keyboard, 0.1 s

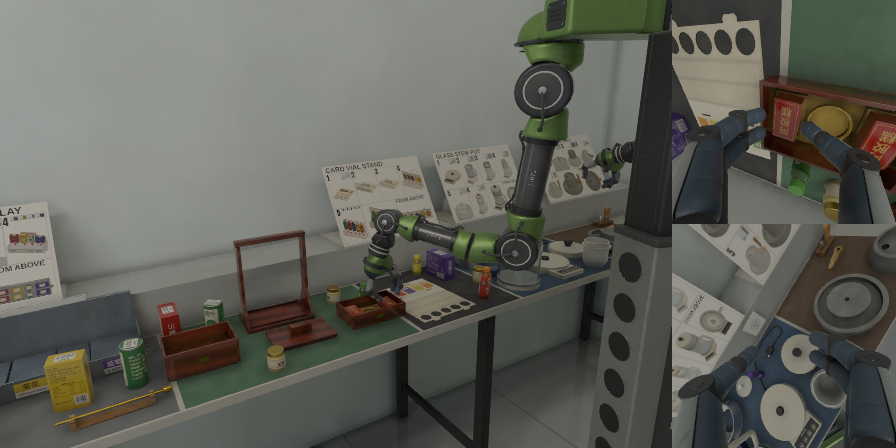R 944 353 1692, 1 71 71, 86 35 -37, 54, tips 0 -36 145, 12 35 146, -12 35 146. L 128 593 1288, 23 94 26, -86 32 -40, 38, tips 0 27 145, 12 -28 146, -12 -27 147. Base. Camera 664, -1 27 96, 100 4 0

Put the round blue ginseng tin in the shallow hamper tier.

L> z2
